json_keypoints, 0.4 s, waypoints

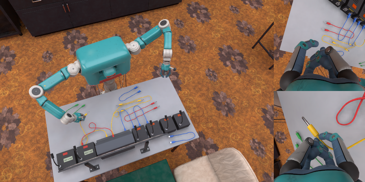R 332 -352 94, -20 46 -86, 32 -80 -50, 0, tips 0 18 96, 7 0 121, 0 -16 68, -8 0 121. L 361 415 293, 38 -17 -91, 82 -38 42, 0, tips 0 -18 96, 12 0 123, 0 16 68, -12 0 123. Base. Camera 1033 -185 1659, -42 21 -88, 42 91 1
{"right": {"points": [356.3, -407.7, 198.0, 329.1, -344.0, 99.5, 335.5, -360.1, 89.4], "thumb": [0.0, 17.8, 96.0], "index": [6.9, 0.0, 120.8], "middle": [0.0, -15.7, 68.4], "ring": [-8.1, 0.0, 121.4]}, "left": {"points": [315.1, 435.1, 402.2, 369.1, 410.8, 297.3, 352.6, 418.4, 289.0], "thumb": [0.0, -17.9, 95.9], "index": [11.7, 0.0, 123.1], "middle": [0.0, 15.8, 67.8], "ring": [-11.7, 0.0, 123.1]}, "base": [0.0, 0.0, 0.000]}

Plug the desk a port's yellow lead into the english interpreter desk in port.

{"right": {"points": [349.6, -417.3, 204.4, 364.4, -349.5, 106.0, 360.5, -366.6, 95.7], "thumb": [0.0, 23.3, 84.4], "index": [-1.3, 0.0, 115.8], "middle": [0.0, -16.5, 76.3], "ring": [0.8, 0.0, 116.3]}, "left": {"points": [315.3, 435.1, 402.0, 369.5, 410.6, 297.3, 352.4, 418.5, 288.6], "thumb": [0.0, -23.8, 84.5], "index": [11.5, 0.0, 123.2], "middle": [0.0, 16.1, 75.9], "ring": [-11.5, 0.0, 123.1]}, "base": [-0.1, 0.0, 0.000]}
